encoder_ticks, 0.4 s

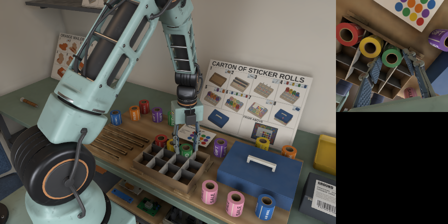R joints 13 39 17 111 -20 33 -29, 490 11 82, 0 0 -100, 73 -68 0, 57. Torso joints 381. Base. Camera -111 -341 664, 69 49 -53, 57 -82 -3
2193,2488,2245,3308,1826,2427,1713,57,381,0,0,2048

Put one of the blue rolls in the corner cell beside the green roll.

2218,2449,2263,3311,1843,2463,1690,57,381,0,0,2048
